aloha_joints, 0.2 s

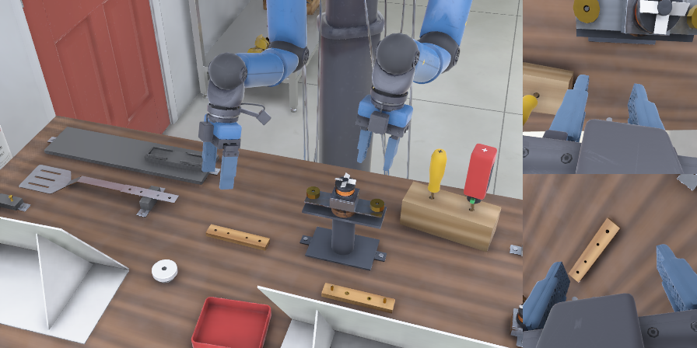R joints 34 -9 127 0 -96 40, 381 -418 132, 31 -21 -93, -92 -30 -24, 94. L joints -38 23 100 3 -112 4, 472 -102 192, 12 -16 -98, -59 -81 6, 44. Torso joints 804. Base. Camera 1454 -437 1009, -77 8 -64, 15 99 -5
[-0.658, 0.399, 1.752, 0.057, -1.956, 0.064, 0.47, 0.590, -0.155, 2.212, -0.003, -1.671, 0.701, 1.00, 0.804, 0.000, 0.000, 0.000]

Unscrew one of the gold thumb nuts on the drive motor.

[-0.619, 0.536, 1.503, 0.030, -1.938, -0.051, 0.47, 0.591, -0.154, 2.211, -0.002, -1.671, 0.700, 1.00, 0.804, 0.000, 0.000, 0.000]
